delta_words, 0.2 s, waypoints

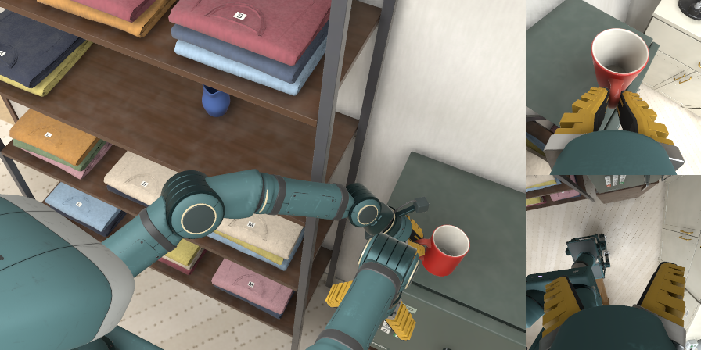R 179 955 386, 0 100 0, 89 0 -45, 87. L 328 1122 616, 71 70 -5, -6 -1 -100, 10. Camera 1208, 0 82 58, 100 0 0

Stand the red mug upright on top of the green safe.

R right 0 tipaway 0 L right 34 down 10 away 14 tipright 1 close 6
